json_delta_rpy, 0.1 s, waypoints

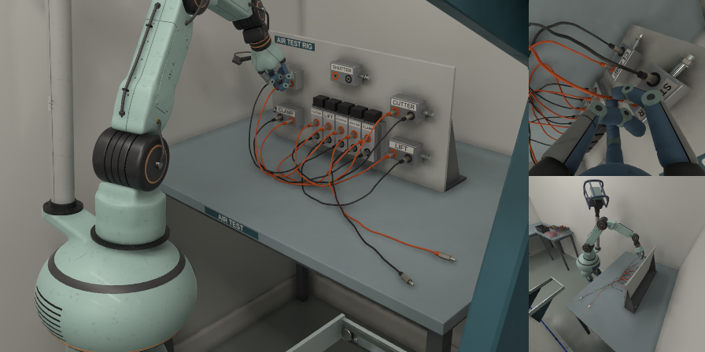R 587 215 201, 44 2 -90, 90 3 44, 14, tips 0 28 102, 7 -5 141, -8 -4 141. Base. Camera -644 -1114 778, 59 68 -43, 74 -67 -4

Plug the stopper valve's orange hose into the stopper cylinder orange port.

{"arm": {"position": {"x": 18.5, "y": 0.8, "z": 0.2}, "rotation": {"roll": 0.1, "pitch": -0.1, "yaw": 0.0}, "grip": 0.04, "thumb": {"thumb_x": 0.0, "thumb_y": -0.1, "thumb_z": -2.1}, "index": {"index_x": -10.0, "index_y": 2.6, "index_z": -4.5}, "middle": {"middle_x": 10.0, "middle_y": 2.6, "middle_z": -4.5}}, "base": {"forward": -0.1, "left": -0.3, "turn_left": 0.0}}
